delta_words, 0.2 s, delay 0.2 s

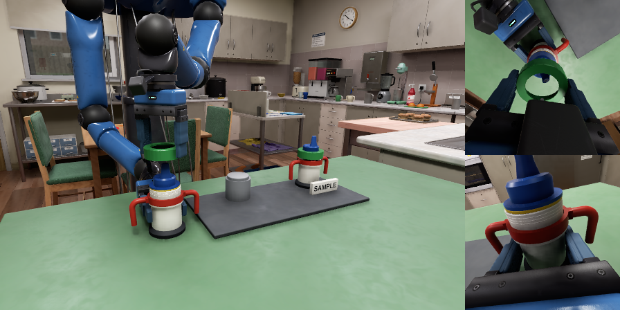R -145 280 575, 44 14 -89, -90 0 -45, 65. L -145 137 575, 0 100 0, 93 0 -36, 77. Camera 326, 0 25 97, 100 -1 0

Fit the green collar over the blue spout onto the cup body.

R right 0 tipaway 0 close 8 L down 39 close 6
